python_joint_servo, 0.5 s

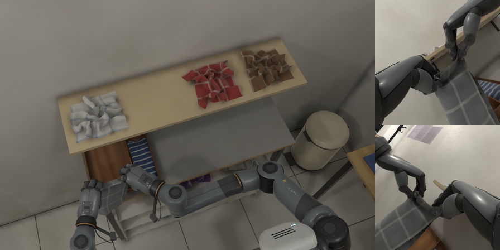R joints 67 7 -74 90 -12 -55 81, 523 314 256, 53 43 -73, 56 46 69, 0, tips 16 38 125, 24 51 125, 6 51 126, -13 48 121. L joints -32 67 16 111 -26 15 93, 527 403 228, 66 -24 -71, -68 22 -70, 0, tips 18 -44 122, 25 -59 125, 6 -56 124, -13 -51 121. Torso joints 575. Base. Camera 18 291 1501, 44 -19 -88, -34 -94 3
right.servo_j([1.178, 0.122, -1.299, 1.572, -0.202, -0.953, 1.421])
right.gripper.move(0.000)
right.move_thumb(0.016, 0.038, 0.125)
right.move_index(0.024, 0.051, 0.125)
right.move_middle(0.006, 0.051, 0.126)
right.move_ring(-0.013, 0.048, 0.121)
left.servo_j([-0.554, 1.176, 0.286, 1.931, -0.449, 0.270, 1.623])
left.gripper.move(0.000)
left.move_thumb(0.018, -0.044, 0.122)
left.move_index(0.025, -0.059, 0.125)
left.move_middle(0.006, -0.056, 0.124)
left.move_ring(-0.013, -0.051, 0.121)
torso.move(0.575)
base.move(0.000, 0.000, 0.000)

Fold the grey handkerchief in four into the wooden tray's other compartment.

right.servo_j([1.178, 0.121, -1.299, 1.571, -0.203, -0.952, 1.420])
right.move_thumb(0.019, 0.063, 0.115)
right.move_index(0.023, 0.036, 0.119)
right.move_middle(0.006, 0.042, 0.121)
left.servo_j([-0.552, 1.174, 0.283, 1.926, -0.449, 0.271, 1.621])
left.move_thumb(0.020, -0.059, 0.116)
left.move_index(0.023, -0.047, 0.120)
left.move_middle(0.006, -0.051, 0.122)
left.move_ring(-0.013, -0.052, 0.121)
